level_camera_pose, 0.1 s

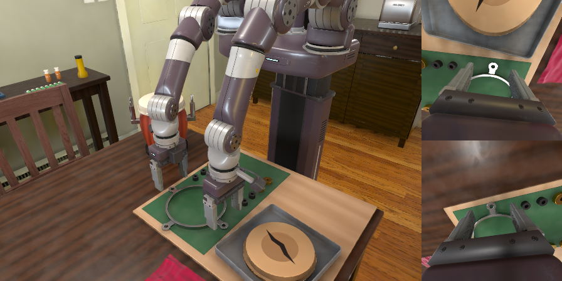R -130 542 700, 0 100 -1, 72 1 70, 78. L 19 542 554, 1 100 1, -72 1 -70, 79. Base. Camera 597, -1 51 86, 100 3 0
R467636425500600499572501570078 L505635389501600501428501430079 B500500500

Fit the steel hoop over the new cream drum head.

R467637425500600499572501569038 L504637388501600501427501431039
